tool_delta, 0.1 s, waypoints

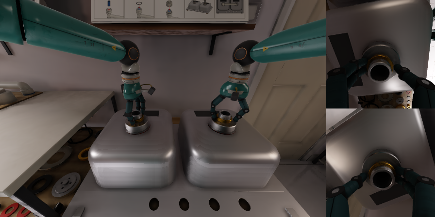R 261 254 379, 1 100 0, -90 1 43, 61, tips 0 -39 145, 12 40 147, -12 39 147. L -111 254 379, -1 100 1, -20 0 -98, 60, tips 0 38 145, 12 -37 147, -12 -39 147. Base. Head 0 30. Camera 268, 0 50 87, 100 0 0

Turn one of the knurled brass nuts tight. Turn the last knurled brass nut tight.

R499500499500500397507t500496500i500502500m500503500 L500501499499500397508t500504500i500495500m500498500 B500500500 E499499
